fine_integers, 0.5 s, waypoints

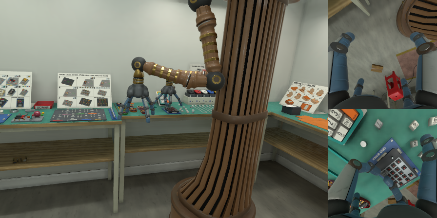R 599 -20 821, 3 -1 -100, -94 34 -4, 19, tips 0 -20 163, 130 0 169, 0 19 163, -131 0 169. L 199 538 915, 0 0 -100, 0 -100 0, 195, tips 0 110 179, 110 0 179, 0 -110 179, -110 0 179. Base. Camera -855 1211 1276, 75 -62 -25, -62 -78 7
59866,-2025,82106,-17952,25518,-441,1859,0,-1967,16266,13037,3,16899,-39,1851,16278,-13058,2,16872,19886,53840,91482,31415,-2,-31,19540,0,10977,17882,10981,0,17880,0,-10984,17878,-10984,1,17878,0,0,0

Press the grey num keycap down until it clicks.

61291,-2524,81629,-17730,25202,-1193,3055,0,-2495,16267,14530,3,15770,-39,2524,16289,-14543,2,15763,19876,53827,91488,31417,-3,-24,19540,0,10979,17881,10985,0,17878,0,-10986,17877,-10984,1,17878,-8,-3,0
